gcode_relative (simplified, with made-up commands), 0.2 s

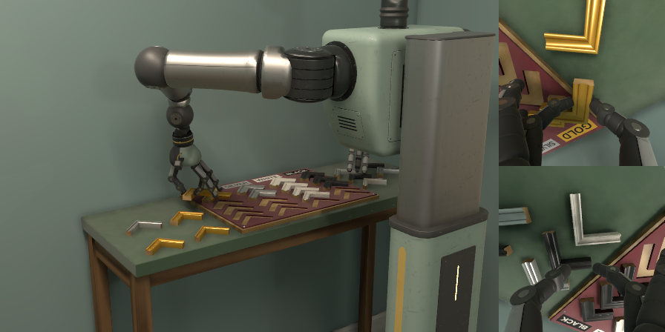R 477 -311 59, 3 9 -100, -70 71 4, 30, tips 0 -25 145, 23 101 130, 0 23 146, -23 102 129. L 574 265 59, 6 -12 -99, 71 70 -4, 20, tips 0 19 144, 23 -83 143, 0 -18 146, -23 -85 142. Base. Camera -981 1088 636, 80 -53 -28, -56 -83 -1

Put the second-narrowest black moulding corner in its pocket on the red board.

T1 G91 G1 X6.5 Y-27.3 Z-1.5 A-0.5 B0.2 C0.1 S29.6
T2 G91 G1 X-28.5 Y-30.9 Z-1.1 A-0.1 B0.6 C0.0 S4.6
T2 M100 (index) 0.0 4.4 1.8
T2 M100 (ring) 0.0 0.9 0.5
